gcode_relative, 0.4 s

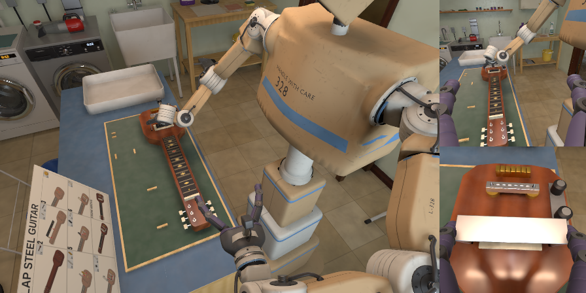R 364 -554 102, -7 -74 -67, -100 9 0, 124, tips 0 -72 146, 0 69 148. L 381 128 372, -25 -97 -7, -97 25 0, 126, tips 0 75 146, 0 -74 147. Base. Camera 557 424 888, -32 -62 -71, -89 46 -1

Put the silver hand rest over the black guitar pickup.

T1 G91 G1 X0.4 Y-3.0 Z-5.8 A0.0 B0.0 C0.0 S109.1
